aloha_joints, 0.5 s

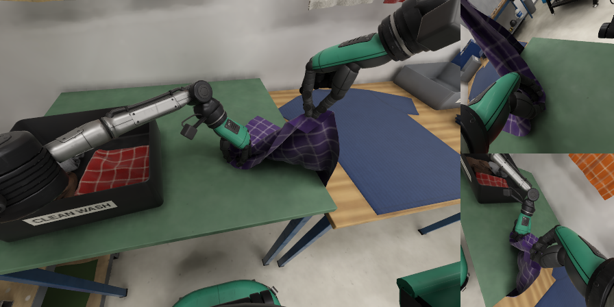R joints 95 90 -65 133 101 -70 9, 383 -235 1099, 1 0 -100, 80 60 1, 0, tips 17 40 125, 24 50 125, 7 49 126, -10 43 56, -22 42 51. L joints 80 10 -83 68 106 -69 -65, 463 -107 875, 1 1 -100, 44 90 1, 12, tips 15 -32 125, 24 -61 125, 6 -58 125, -10 -40 66, -22 -39 59. Torso joints 256. Base. Head -12 43. Camera 128 -16 1306, 64 -15 -76, -20 -98 2
[1.389, 0.167, -1.452, 1.188, 1.845, -1.212, -1.133, 0.12, 0.015, -0.032, 0.125, 0.024, -0.061, 0.125, 0.006, -0.058, 0.125, -0.010, -0.040, 0.066, -0.022, -0.039, 0.059, 1.655, 1.564, -1.127, 2.318, 1.761, -1.228, 0.153, 0.00, 0.017, 0.040, 0.125, 0.024, 0.050, 0.125, 0.007, 0.049, 0.126, -0.010, 0.043, 0.056, -0.022, 0.042, 0.051, 0.256, 0.000, 0.000, 0.000, -0.201, 0.749]

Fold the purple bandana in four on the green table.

[1.383, 0.167, -1.454, 1.184, 1.842, -1.209, -1.138, 0.04, 0.015, -0.031, 0.124, 0.024, -0.051, 0.125, 0.006, -0.048, 0.125, -0.010, -0.040, 0.066, -0.021, -0.039, 0.060, 1.655, 1.563, -1.127, 2.316, 1.761, -1.229, 0.153, 0.00, 0.016, 0.050, 0.121, 0.022, 0.047, 0.124, 0.006, 0.042, 0.123, -0.010, 0.043, 0.056, -0.021, 0.041, 0.051, 0.256, 0.000, 0.000, 0.000, -0.202, 0.749]
